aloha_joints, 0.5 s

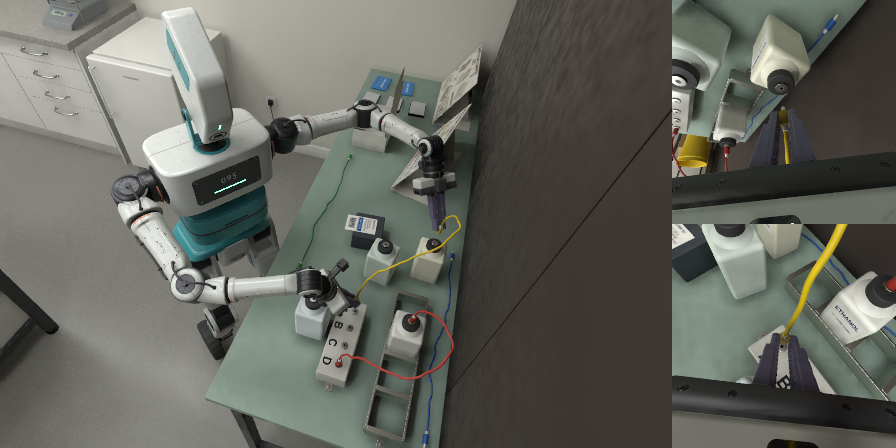R joints 72 0 -71 61 -99 65 152, 548 165 140, 8 57 -81, 99 -13 0, 14. L joints 72 85 -62 87 -83 65 165, 537 516 247, 56 -16 -81, 27 96 0, 14. Torso joints 388. Base. Camera 977 -292 1217, -50 42 -76, 60 80 5
[1.254, 1.479, -1.080, 1.523, -1.450, 1.142, 2.876, 0.11, 1.258, 0.000, -1.240, 1.066, -1.728, 1.136, 2.645, 0.11, 0.388, 0.000, 0.000, 0.000]

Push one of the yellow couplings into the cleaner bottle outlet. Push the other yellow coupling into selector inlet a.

[1.255, 1.479, -1.080, 1.524, -1.450, 1.142, 2.876, 0.00, 1.258, 0.000, -1.239, 1.066, -1.727, 1.137, 2.644, 0.00, 0.388, 0.000, 0.000, 0.000]
